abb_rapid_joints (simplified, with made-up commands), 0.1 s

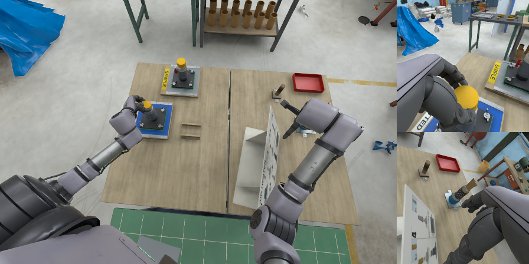R joints 35 -9 87 158 94 -166, 621 -128 317, -13 -4 -99, 94 -33 -11, 96, tips 15 -12 123, 26 105 124, 5 106 125, -16 106 122, -40 102 103. L joints -22 30 103 -16 -49 114, 415 487 179, 55 -15 -82, -26 -96 0, 41, tips 14 -19 124, 23 -75 126, 5 -75 125, -12 -43 55, -28 -40 51. Torso joints 656. Base. Camera 206 32 924, 30 21 -93, 57 -82 0
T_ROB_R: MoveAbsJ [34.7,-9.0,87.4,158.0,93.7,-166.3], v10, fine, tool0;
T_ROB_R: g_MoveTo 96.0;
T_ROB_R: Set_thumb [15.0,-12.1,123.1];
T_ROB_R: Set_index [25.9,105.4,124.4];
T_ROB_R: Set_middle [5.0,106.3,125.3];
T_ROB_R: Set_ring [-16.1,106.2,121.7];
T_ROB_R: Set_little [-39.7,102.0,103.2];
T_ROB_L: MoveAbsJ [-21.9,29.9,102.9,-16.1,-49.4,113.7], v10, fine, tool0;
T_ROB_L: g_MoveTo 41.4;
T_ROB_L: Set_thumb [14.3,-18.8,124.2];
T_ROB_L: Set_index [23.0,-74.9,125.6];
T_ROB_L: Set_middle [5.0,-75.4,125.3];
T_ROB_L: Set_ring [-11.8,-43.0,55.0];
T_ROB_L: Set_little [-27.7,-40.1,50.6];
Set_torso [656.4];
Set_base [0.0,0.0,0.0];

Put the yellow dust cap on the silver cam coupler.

T_ROB_R: Set_thumb [15.0,-12.0,123.1];
T_ROB_R: Set_ring [-16.1,106.2,121.8];
T_ROB_L: MoveAbsJ [-21.9,29.8,103.0,-16.1,-49.4,113.6], v10, fine, tool0;
T_ROB_L: g_MoveTo 28.7;
T_ROB_L: Set_thumb [14.3,-17.8,124.2];
T_ROB_L: Set_index [23.0,-75.9,125.6];
T_ROB_L: Set_middle [5.0,-76.4,125.3];
T_ROB_L: Set_ring [-11.8,-43.0,54.9];
T_ROB_L: Set_little [-27.3,-39.4,51.1];
